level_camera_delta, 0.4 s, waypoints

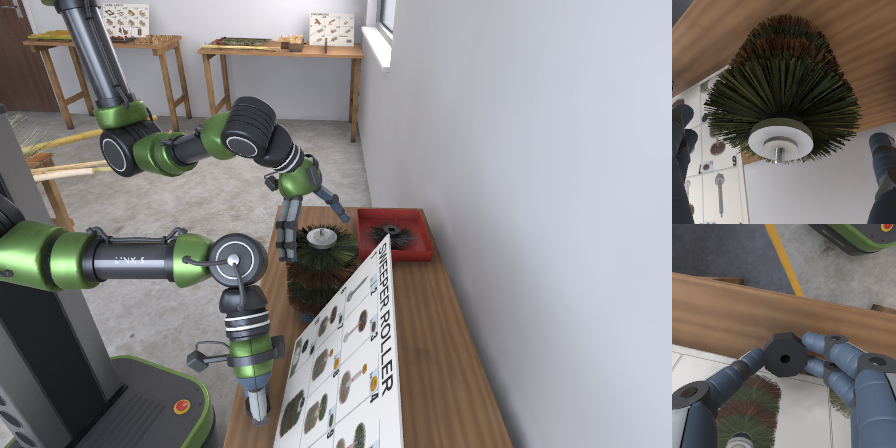R -104 564 362, 0 100 0, -28 0 96, 31, tips 0 -24 145, 12 24 147, -12 24 147. L -21 421 612, 30 92 -25, 62 1 79, 126, tips 0 85 140, 12 -83 141, -12 -83 141. Base. Camera 601, 2 54 84, 100 -3 0

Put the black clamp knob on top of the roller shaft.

R514434538500465500485t500511497i500491498m500491498 L504460560500500500500t500499500i500500500m500500500 B500500500
